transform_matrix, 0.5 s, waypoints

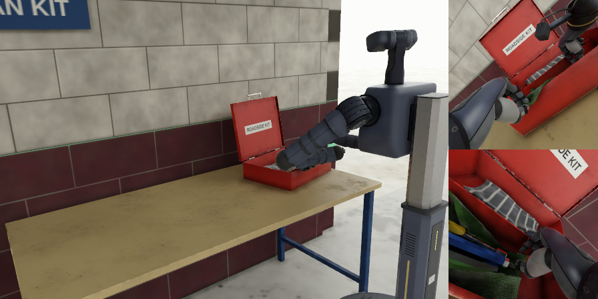R 637 -144 49, 12 3 -99, 97 20 12, 7, tips 15 31 124, 16 62 125, 7 43 74, -10 40 66, -22 39 59. L 477 41 105, 48 5 -88, -87 -9 -48, 0, tips 16 -45 122, 20 -58 125, 4 -56 124, -13 -53 122, -28 -54 109. Base. Camera -775 1375 697, 80 -54 -25, -56 -82 -4
right matrix: -0.203 0.972 0.119 0.637 0.979 0.201 0.028 -0.144 0.003 0.122 -0.992 0.049; gripper: 0.007; thumb: 0.015 0.031 0.124; index: 0.016 0.062 0.125; middle: 0.007 0.043 0.074; ring: -0.010 0.040 0.066; little: -0.022 0.039 0.059
left matrix: 0.105 -0.872 0.478 0.477 -0.995 -0.092 0.050 0.041 0.001 -0.480 -0.877 0.105; gripper: 0.000; thumb: 0.016 -0.045 0.122; index: 0.020 -0.058 0.125; middle: 0.004 -0.056 0.124; ring: -0.013 -0.053 0.122; little: -0.028 -0.054 0.109
base: 0.000 0.000 0.000

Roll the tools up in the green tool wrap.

right matrix: -0.202 0.969 0.145 0.637 0.979 0.200 0.030 -0.144 0.000 0.148 -0.989 0.041; little: -0.021 0.039 0.060
left matrix: 0.105 -0.872 0.478 0.477 -0.995 -0.092 0.050 0.041 0.000 -0.480 -0.877 0.105; thumb: 0.016 -0.054 0.118; index: 0.020 -0.049 0.122; middle: 0.004 -0.054 0.123
